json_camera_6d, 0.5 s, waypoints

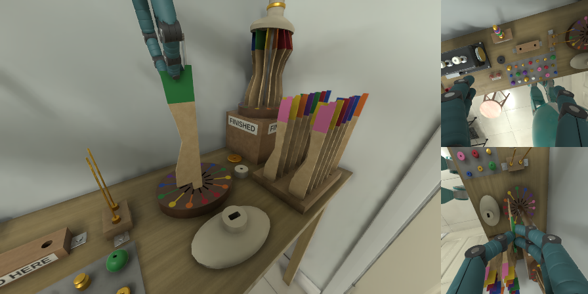R -73 -119 218, 10 80 59, -49 -48 73, 0, tips 0 -8 145, 12 7 146, -12 7 146. L -380 -75 -12, 0 89 46, 95 -15 29, 126, tips 0 75 145, 12 -74 147, -12 -74 147. Base. Head -19 27. Camera 1054, 0 -89 -45
{"right": {"position": [-0.073, -0.119, 0.218], "rotation": [-0.867, 0.360, -0.345, -0.490, -0.481, 0.727], "gripper": 0.000, "thumb": [0.000, -0.008, 0.145], "index": [0.012, 0.007, 0.146], "middle": [-0.012, 0.007, 0.146]}, "left": {"position": [-0.380, -0.075, -0.012], "rotation": [-0.326, -0.438, 0.838, 0.945, -0.151, 0.289], "gripper": 0.126, "thumb": [0.000, 0.075, 0.145], "index": [0.012, -0.074, 0.147], "middle": [-0.012, -0.074, 0.147]}, "base": [0.000, 0.000, 0.000], "head": [-0.330, 0.471]}

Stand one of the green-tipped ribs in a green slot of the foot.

{"right": {"position": [-0.113, -0.114, 0.257], "rotation": [-0.806, 0.400, -0.437, -0.588, -0.460, 0.665], "gripper": 0.000, "thumb": [0.000, 0.011, 0.134], "index": [0.012, -0.007, 0.139], "middle": [-0.012, -0.007, 0.139]}, "left": {"position": [-0.380, -0.075, -0.012], "rotation": [-0.326, -0.438, 0.838, 0.945, -0.152, 0.288], "gripper": 0.126, "thumb": [0.000, 0.075, 0.145], "index": [0.012, -0.074, 0.147], "middle": [-0.012, -0.074, 0.147]}, "base": [0.000, 0.000, 0.000], "head": [-0.329, 0.469]}
